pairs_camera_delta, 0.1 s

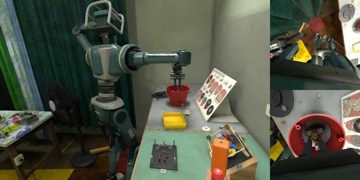R 346 -22 1290, 8 95 31, 98 -1 -22, 22. L -211 -424 1439, 8 95 31, 68 17 -71, 110. Base. Camera 541, -8 -95 -30

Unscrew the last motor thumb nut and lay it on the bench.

R: position x=+3 y=-7 z=+21 rotation rx=-0.2 ry=+0.0 rz=+0.0 | L: position x=+0 y=+0 z=+1 | base forward=+0 left=+0 turn_left=+0.0
